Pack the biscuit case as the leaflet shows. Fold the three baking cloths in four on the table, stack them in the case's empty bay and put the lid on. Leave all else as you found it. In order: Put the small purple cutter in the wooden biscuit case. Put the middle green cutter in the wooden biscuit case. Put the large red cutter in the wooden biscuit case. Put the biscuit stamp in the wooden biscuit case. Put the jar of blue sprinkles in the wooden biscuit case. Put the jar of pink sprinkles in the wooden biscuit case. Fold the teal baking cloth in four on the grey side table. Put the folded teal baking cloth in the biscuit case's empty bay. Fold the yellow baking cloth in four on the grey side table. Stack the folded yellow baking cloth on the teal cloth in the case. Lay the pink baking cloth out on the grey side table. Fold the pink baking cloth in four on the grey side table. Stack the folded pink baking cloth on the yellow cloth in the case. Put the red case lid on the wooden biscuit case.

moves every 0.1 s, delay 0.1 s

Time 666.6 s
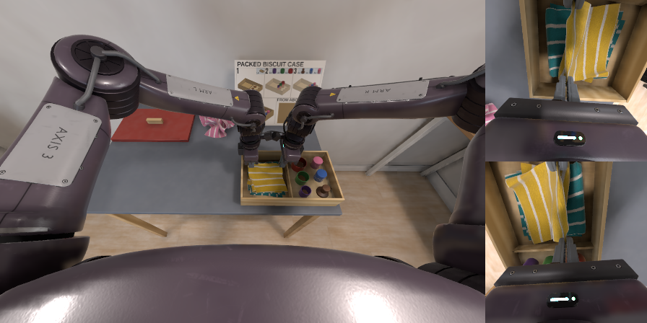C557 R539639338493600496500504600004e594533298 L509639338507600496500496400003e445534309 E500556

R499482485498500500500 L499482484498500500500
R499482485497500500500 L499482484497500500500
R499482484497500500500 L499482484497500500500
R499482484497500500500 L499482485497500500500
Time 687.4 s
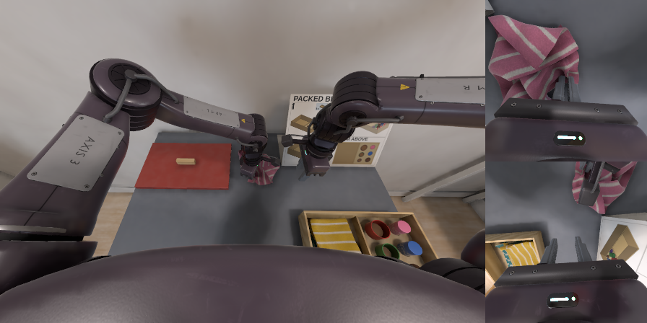C557 R548619316496600500500500600035e611526281 L509655333503600498458500409006e450542310 E500556

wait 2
L499499498
L499496497
L498492497
L498488496501500500497
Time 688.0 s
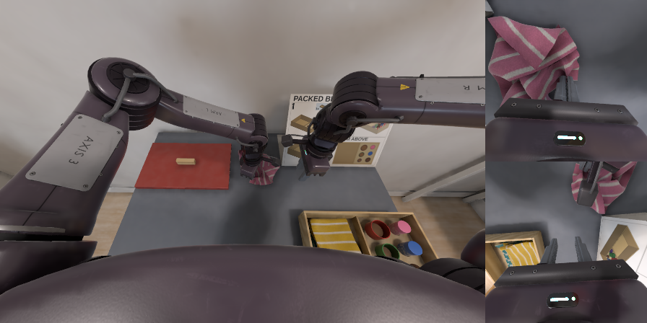C557 R548619316496600500500500600035e611526281 L509654332503600498458499409002e450542310 E500556

L498485493501499500500
L498485491500498500500
L497485489500495500504
L496484486500493499500
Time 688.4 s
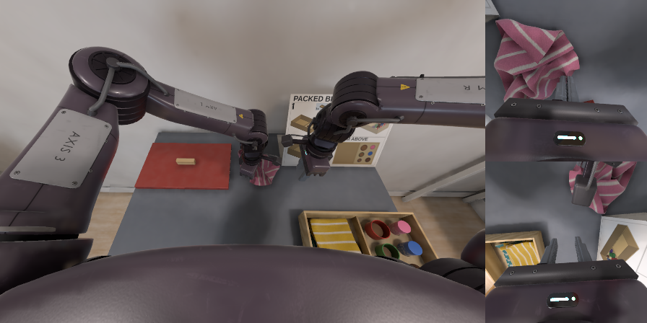C557 R548619316496600500500500600035e611526281 L508648330503600499460500408002e447538310 E500556

L495484484500493500500
L495485484500493500500
L496487486499493500500e494491498
L496488488499494500500e496492498
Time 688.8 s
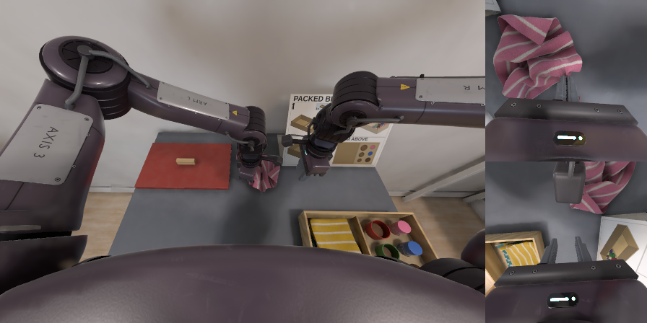C557 R548619316496600500500500600035e611525281 L507642323503600500471501404002e442535309 E500556

L497491491500496500500e496496499
L498495494500497500500
hold
hold
